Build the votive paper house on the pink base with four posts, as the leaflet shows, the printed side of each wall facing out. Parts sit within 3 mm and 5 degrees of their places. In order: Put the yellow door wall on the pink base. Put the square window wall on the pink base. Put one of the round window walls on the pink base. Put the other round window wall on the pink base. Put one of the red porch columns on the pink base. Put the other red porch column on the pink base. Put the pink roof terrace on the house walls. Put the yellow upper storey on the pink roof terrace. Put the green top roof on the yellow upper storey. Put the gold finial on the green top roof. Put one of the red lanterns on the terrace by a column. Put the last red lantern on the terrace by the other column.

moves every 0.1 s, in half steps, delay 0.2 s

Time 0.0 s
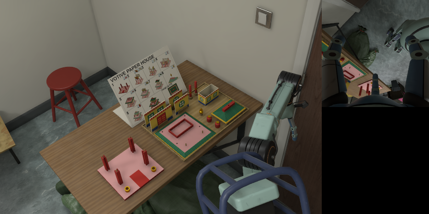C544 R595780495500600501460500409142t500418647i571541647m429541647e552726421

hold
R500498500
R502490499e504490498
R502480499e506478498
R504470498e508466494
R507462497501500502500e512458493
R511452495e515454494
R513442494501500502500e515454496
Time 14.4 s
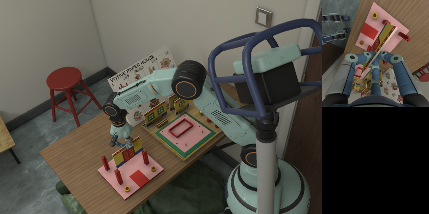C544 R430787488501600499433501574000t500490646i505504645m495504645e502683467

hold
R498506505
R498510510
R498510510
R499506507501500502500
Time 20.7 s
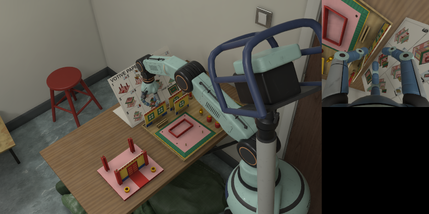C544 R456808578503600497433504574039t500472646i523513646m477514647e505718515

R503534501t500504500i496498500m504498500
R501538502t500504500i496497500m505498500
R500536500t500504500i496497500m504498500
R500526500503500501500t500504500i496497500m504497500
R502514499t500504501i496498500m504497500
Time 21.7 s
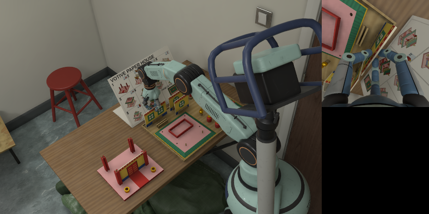C544 R456818578502600498434503575013t500484647i512507647m488507647e504723516

Rt500501500i495497500m501499500
Rt500500499i495496499
R500498500t500512494i488492491m514491491
R500486500t500523487i476486480m526485480
R500470500500498500500t500529481i469482470m533481469
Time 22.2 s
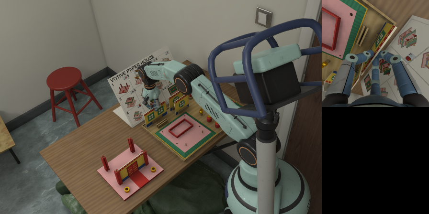C544 R456818578502600498434503575004t500487647i506504647m491505647e504722516

R495452493500486500500i470482471
R488440483500470500500
R479440466500452500500
R471448452500438500500m531481471
R466456445500432500500
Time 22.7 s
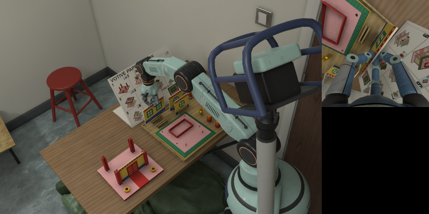C544 R454807575502600498423503563000t500491646i505504646m495504646e504714512

R466462445499430498500
R466470447499430498500
R467474449498430501500
R469476452498430501500
R469478452498430501500
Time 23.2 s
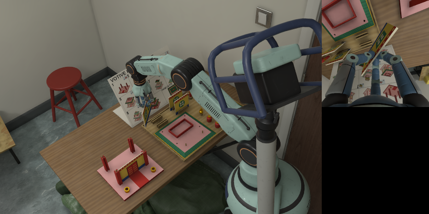C544 R445796561503600501400503504000t500491646i505504646m495504646e501705502

R471480452498430501500
R471480452500430500500
R471482452500430500500
R471482452498430501500
R471484452498430501500
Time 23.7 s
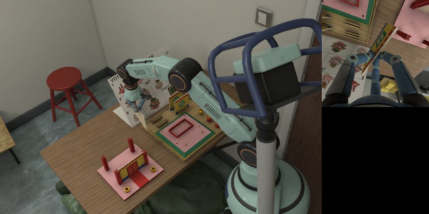C544 R437790548502600502419502441000t500491646i505504646m495504646e499699494

R468484451500430500500
R468486451500432500500
R467488449498430501500
R467488449498430501500
R466486447500430500500
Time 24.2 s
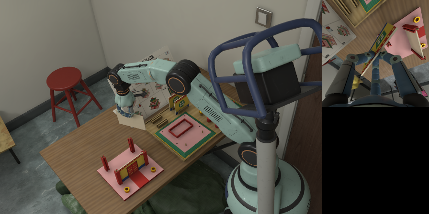C544 R428786534500600502473502404000t500491646i505504646m495504646e497697488

R464486441500428500500
R463488440498430501500
R460492437498434501500
R460496437500438500500
R467502449500452500500
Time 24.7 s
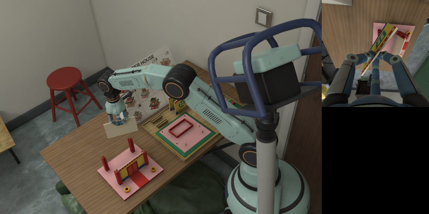C544 R418783519499600501539501408000t500491646i505504646m495504646e493697480

R478512464500468500500
R490522482500484500500
R498526494
R500518500498500501500
hold
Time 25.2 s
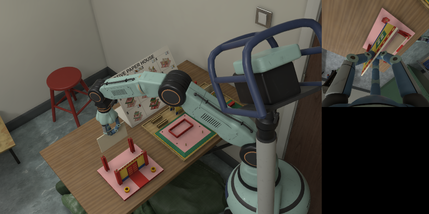C544 R412786509499600501566502425000t500491646i505504646m495504646e490699477

R501500502500500500500
R500500500
R500502500
R503508501498500501500
R506514504496500502500
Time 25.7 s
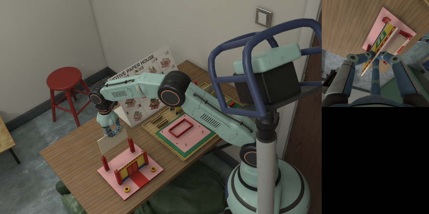C544 R412787509499600501566501425000t500491646i505504646m495504646e489700477

R506514504
R504510500498500501500
R502508499
R500510500
R500516500
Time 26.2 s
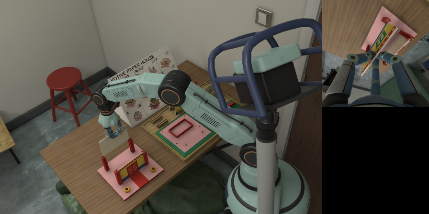C544 R413791509498600499566500425000t500491646i505504646m495504646e490700478

R500518500
R500510500
hold
hold
R500516500
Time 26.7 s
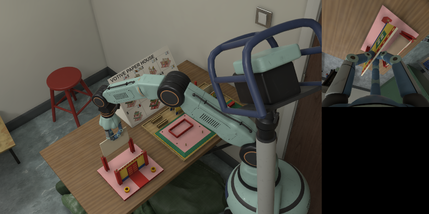C544 R413793509498600499566500425000t500491646i505504646m495504646e489701479

R500534500
R500554500
R500568500
R499574498
R499570498
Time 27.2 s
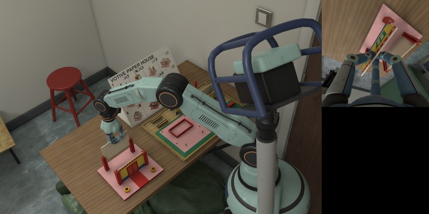C544 R413804509498600499566500425000t500491646i505504646m495504646e486706480

R500554500
R500536500
R500518500
hold
hold
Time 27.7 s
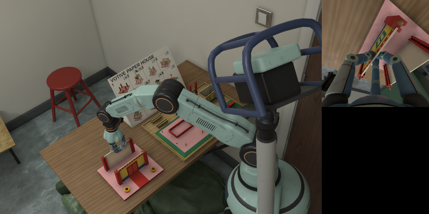C544 R413817509498600499566500425000t500491646i504504645m495504646e483712481

Rt500521488i477485480m525485480
Rt500507496i491494494m509494494
Rt500499500i501500500m499500500
Rt500497500i502501500m497501500
Rt500496500i504502500m496502500
Rt500483499i515508500m486508500
Rt500481499i518509500m485508500
Rt500489500i514507501
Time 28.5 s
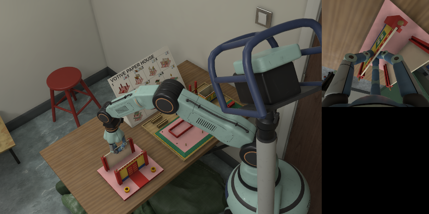C544 R413817509498600499566500425014t500482646i510507646m489507646e483712481

Rt500499501i507503501
hold
R500496500
R500484500
R503468503500504500500
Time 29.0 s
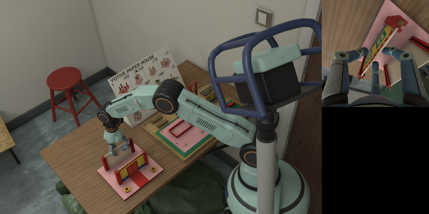C544 R413817509498600499566500425039t500473647i524514647m477514646e483712481

R515450515500520500500
R529440531500538500500
R549448553500554500500
R562462569502564499500
R567476576502570499500
